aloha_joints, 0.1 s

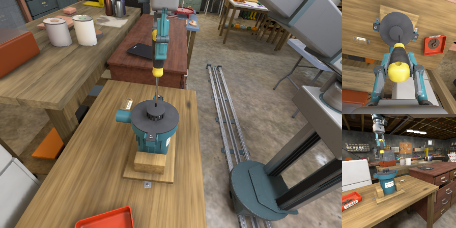R joints -13 112 187 187 0 -112 -2, 805 175 448, 0 0 -100, -25 97 0, 34. Torso joints 674. Base. Camera 777 561 607, -4 -73 -69, -99 -5 11
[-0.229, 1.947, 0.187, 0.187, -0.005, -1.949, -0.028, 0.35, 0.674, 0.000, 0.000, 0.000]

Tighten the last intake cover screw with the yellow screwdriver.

[-0.199, 1.950, 0.184, 0.184, -0.005, -1.949, -0.651, 0.00, 0.674, 0.000, 0.000, 0.000]
